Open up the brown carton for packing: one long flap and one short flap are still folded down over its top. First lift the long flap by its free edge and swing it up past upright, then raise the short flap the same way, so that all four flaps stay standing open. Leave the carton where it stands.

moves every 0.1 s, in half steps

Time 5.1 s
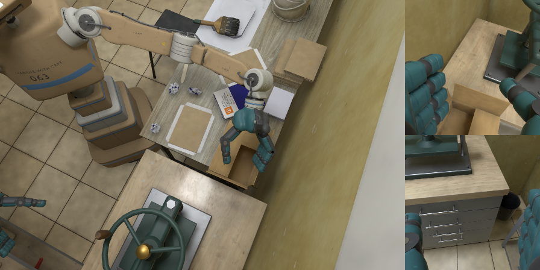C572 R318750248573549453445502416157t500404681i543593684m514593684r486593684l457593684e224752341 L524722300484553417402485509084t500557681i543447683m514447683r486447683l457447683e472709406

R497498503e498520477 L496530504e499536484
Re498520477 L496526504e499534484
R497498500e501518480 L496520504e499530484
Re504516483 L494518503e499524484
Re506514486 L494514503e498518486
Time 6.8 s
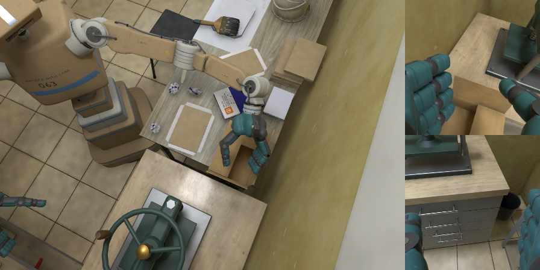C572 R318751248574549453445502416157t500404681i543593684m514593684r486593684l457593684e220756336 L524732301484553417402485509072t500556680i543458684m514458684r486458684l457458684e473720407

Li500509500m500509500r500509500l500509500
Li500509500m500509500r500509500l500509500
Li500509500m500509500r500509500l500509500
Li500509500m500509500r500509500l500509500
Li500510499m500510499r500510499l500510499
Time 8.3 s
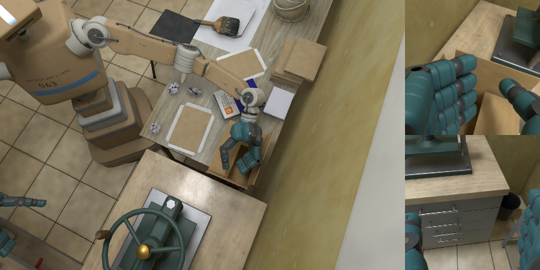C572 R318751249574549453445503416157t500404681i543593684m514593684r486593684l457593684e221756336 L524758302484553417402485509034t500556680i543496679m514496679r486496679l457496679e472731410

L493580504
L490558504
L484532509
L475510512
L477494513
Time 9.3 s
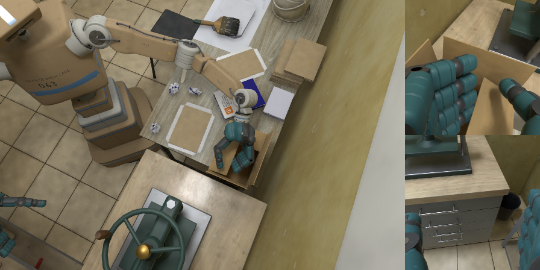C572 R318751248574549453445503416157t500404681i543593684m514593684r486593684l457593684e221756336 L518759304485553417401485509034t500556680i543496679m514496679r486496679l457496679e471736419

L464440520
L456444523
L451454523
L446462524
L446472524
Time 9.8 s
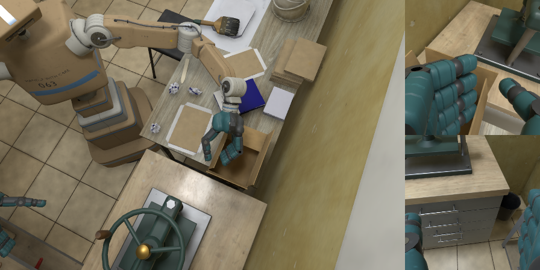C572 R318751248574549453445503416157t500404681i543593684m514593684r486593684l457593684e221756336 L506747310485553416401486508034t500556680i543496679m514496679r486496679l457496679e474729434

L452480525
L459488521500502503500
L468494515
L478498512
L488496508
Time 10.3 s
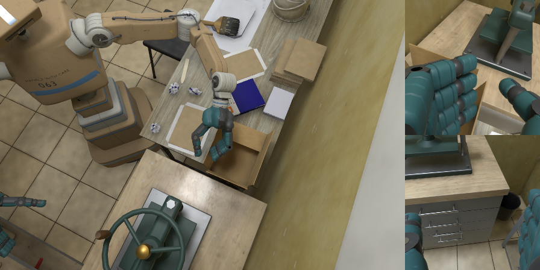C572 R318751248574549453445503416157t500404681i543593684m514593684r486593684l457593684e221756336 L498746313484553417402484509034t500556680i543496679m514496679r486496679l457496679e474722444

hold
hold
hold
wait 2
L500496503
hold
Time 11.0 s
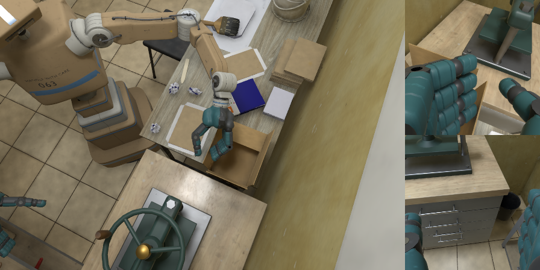C572 R318751249574549453445502416157t500404681i543593684m514593684r486593684l457593684e221756336 L499746313484553416402484509034t500556680i543496679m514496679r486496679l457496679e474722444

hold
hold
L503474500497498497500t500486500i500472505m500472505r500472505l500472505
L503450492494498500500t500492500i500463505m500463505r500463505l500463505
L468434480488506516500t500499500i500459503m500459503r500459503l500459503
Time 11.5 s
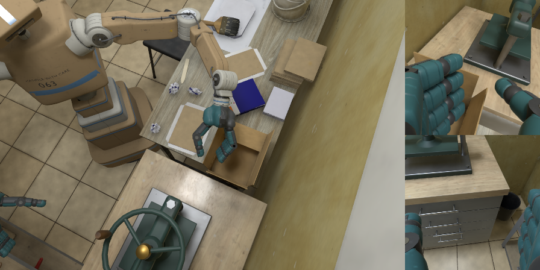C572 R318751249574549453445502416157t500404681i543593684m514593684r486593684l457593684e221756336 L499739312484550415402483509055t500549681i543469684m514469684r486469684l457469684e474720443

L428430471483514535500t500508500i500474501m500474501r500474501l500474501
L409426469482516543500t500508500i500483500m500483500r500483500l500483500
L406420474484520545500
L412414483482522543500
L416410490482522543500
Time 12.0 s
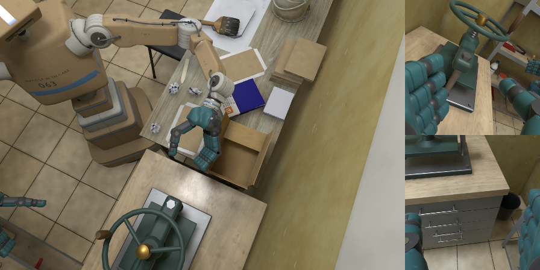C572 R318751248574549453445503416157t500404681i543593684m514593684r486593684l457593684e221756336 L475718304454524414419450530084t500556681i543447684m514447684r486447684l457447684e475724435

L419406498482524546500
L422402503482528546500
L430400512482530546500
L437396520484532547500
L445394529484534547500
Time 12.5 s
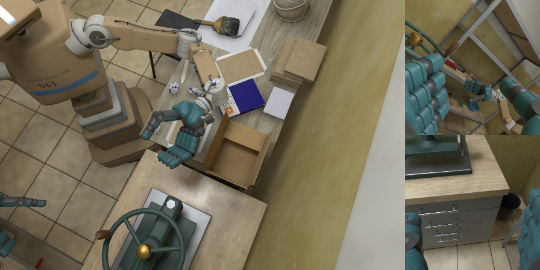C572 R318751248574549453445502416157t500404681i543593684m514593684r486593684l457593684e221756336 L456691306431487429457428555085t500556681i543446684m514446684r486446684l457446684e474729426

L453392535484534547500
L467390544482536549500
L476390551481538547500
L492396556481540547500
L504400561479542549500
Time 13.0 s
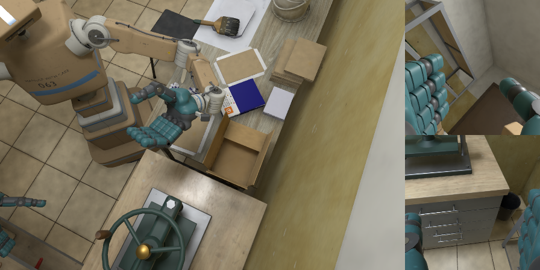C572 R318751248574549453445503416157t500404681i543593684m514593684r486593684l457593684e221756336 L450662319426445460512431572085t500557681i543446684m514446684r486446684l457446684e472732417

L521406565479542549500
L534412567478542547500
L548422570478542547500
L559432568477542546500
L573444566475542547500
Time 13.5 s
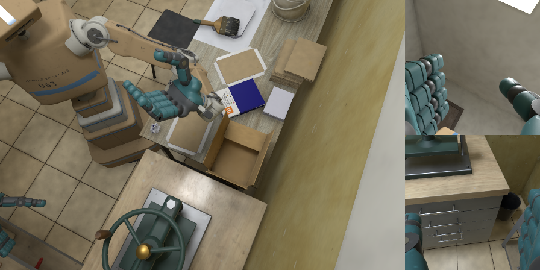C572 R318751248574549453445503416157t500404681i543593684m514593684r486593684l457593684e221756336 L462640337449414500563462567085t500557681i543446684m514446684r486446684l457446684e470735407

L585456563474544545500
L594472558474542545500
L601484554472540547500
L607498549469538547500
L607512540470536544500
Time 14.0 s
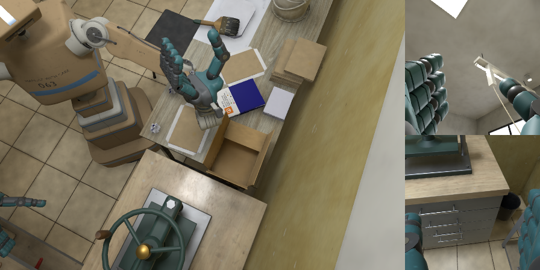C572 R318751248574549453445503416157t500404681i543593684m514593684r486593684l457593684e221756336 L490636352493406534591508541085t500557681i543446684m514446684r486446684l457446684e466736398

L608526532470536544500
L608538526470534544500
L605548518470532544500
L600558509470530544500
L592568503468526542500
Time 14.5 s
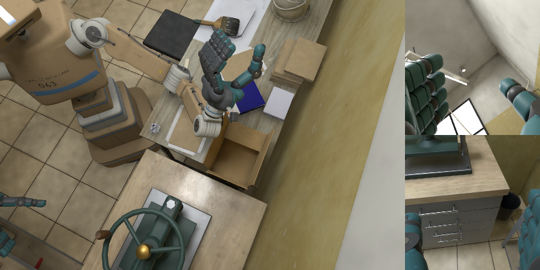C572 R318751248574549453445503416157t500404681i543593684m514593684r486593684l457593684e221756336 L520649357540425554586550506085t500557681i543446684m514446684r486446684l457446684e463736389

L587578497471524543500
L578586488471524543500
L572592484471522543500
L561594477471520543500
L552598474471518543500
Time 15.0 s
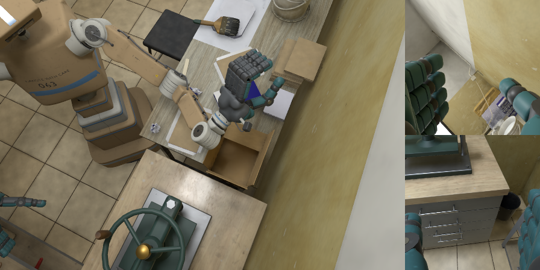C572 R318751248574549453445503416157t500404681i543593684m514593684r486593684l457593684e221756336 L540674352572463558560575473085t500557681i543446684m514446684r486446684l457446684e459735382

L541604468471516543500
L530606465474514543500
L519606458474514543500
L510606458475514544500
L498604456475512544500
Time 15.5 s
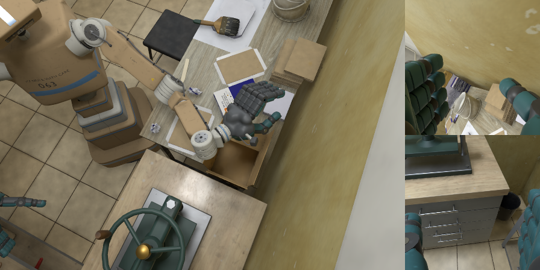C572 R318751248574549453445503416157t500404681i543593684m514593684r486593684l457593684e220756336 L547705341585508552524582449085t500557681i543446684m514446684r486446684l457446684e455732375

L487602453477510543500
L475600449478508544500
L468594450480508543500
L466572460484506536500
L473548473489504526500
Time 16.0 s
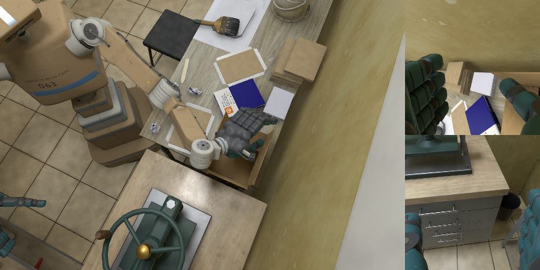C572 R318751248574549453445503416157t500404681i543593684m514593684r486593684l457593684e220756336 L541731328578546542492575434085t500557681i543446684m514446684r486446684l457446684e451729369

L484524488492502515500
hold
hold
hold
L500530506499502501500
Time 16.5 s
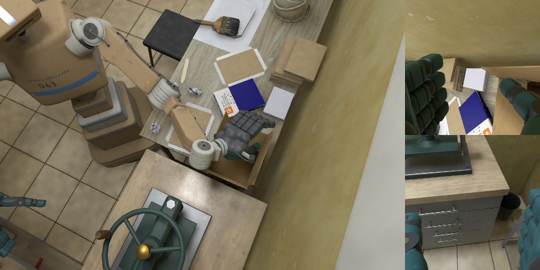C572 R318751248574549453445503416157t500404681i543593684m514593684r486593684l457593684e220756336 L539733327576550541488573432085t500557681i543446684m514446684r486446684l457446684e451728368

L500568506
L500596506
L498600504
L498600507
L498592504
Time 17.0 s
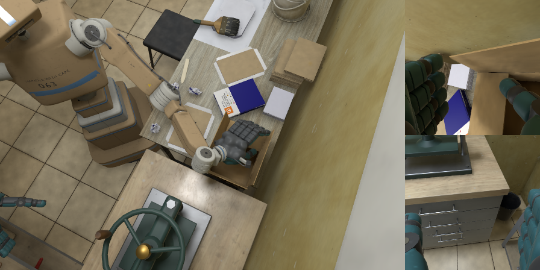C572 R318751248574549453445503416157t500404681i543593684m514593684r486593684l457593684e220756336 L540760328576550540488573432085t500557681i543446684m514446684r486446684l457446684e449740372

L500574508
L501552513
L509526527
L514502539
L510484529
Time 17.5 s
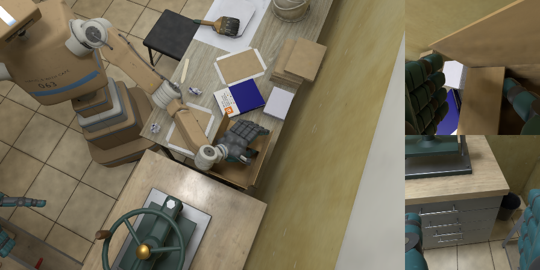C572 R318751248574549453445503416157t500404681i543593684m514593684r486593684l457593684e220756336 L542770333577550540487573432085t500557681i543446684m514446684r486446684l457446684e450747378

L502474511
L498460504
L497450506
L502442514
L507438526
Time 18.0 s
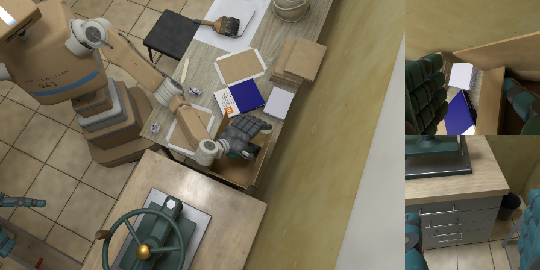C572 R318751248574549453445503416157t500404681i543593684m514593684r486593684l457593684e221756336 L543758335577551540487572432085t500557681i543446684m514446684r486446684l457446684e453744379

L515442538500500500500
L518450543
L520458549
L519468550
L518476549
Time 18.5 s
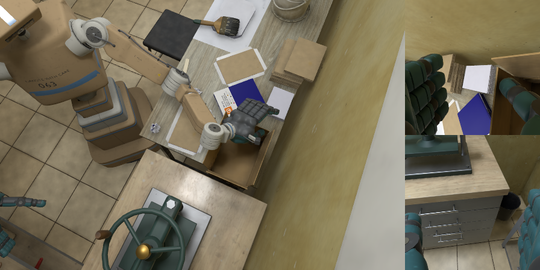C572 R318751248574549453445503416157t500404681i543593684m514593684r486593684l457593684e220756336 L548747347577551539487572432085t500557681i543446684m514446684r486446684l457446684e460741388

L515484540
L513490532
L507494526
L504494516500500500500
hold
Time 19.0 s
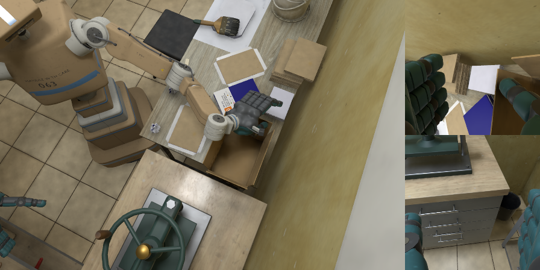C572 R318751249574549453445502416157t500404681i543593684m514593684r486593684l457593684e221756336 L551746353576551539487572432085t500557681i543446684m514446684r486446684l457446684e464741395

hold
hold
L493470498t500506500i500494500m500494500r500494500l500494500
L492438497t500512500i500489500m500489500r500489500l500489500
L493402498t500517500i500484500m500484500r500484500l500484500
L497386503t500519500i500482500m500482500r500482500l500482500
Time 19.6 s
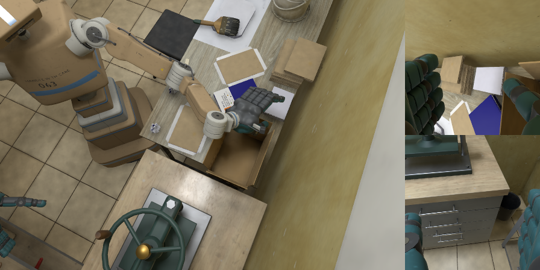C572 R318751248574549453445502416157t500404681i543593684m514593684r486593684l457593684e221756336 L551735352576551540487572432103t500565681i543436684m514436684r486436684l457436684e465735393

L498396507t500518500i500484500m500484500r500484500l500484500
L501426510t500517500i500483500m500483500r500483500l500483500
L501460507t500521499i500481499m500481499r500481499l500481499
Lt500515499i500487499m500487499r500487499l500487499
Lt500509500
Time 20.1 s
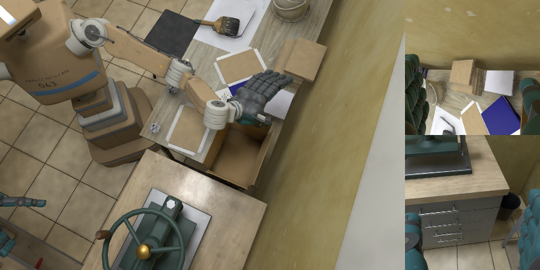C572 R318751248574549453445503416157t500404681i543593684m514593684r486593684l457593684e221756336 L551719353576551540486572432157t500592681i543409684m514409684r486409684l457409684e466726389

Lt500505500i500498500m500498500r500498500l500498500
hold
hold
hold
hold
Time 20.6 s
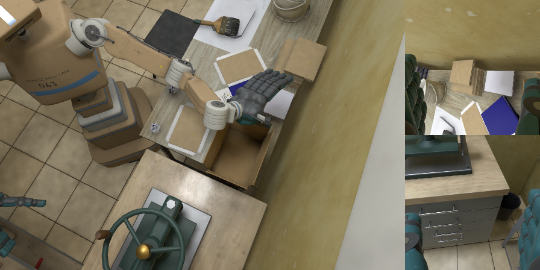C572 R318751248574549453445503416157t500404681i543593684m514593684r486593684l457593684e221756336 L551719353576551540487572432157t500597680i543407683m514407683r486407683l457407683e466726390

hold
hold
hold
hold
hold
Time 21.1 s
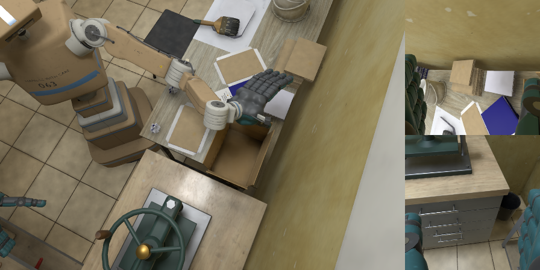C572 R318751248574549453445503416157t500404681i543593684m514593684r486593684l457593684e221756336 L551719353576551540487572432157t500597680i543407683m514407683r486407683l457407683e466726390

done
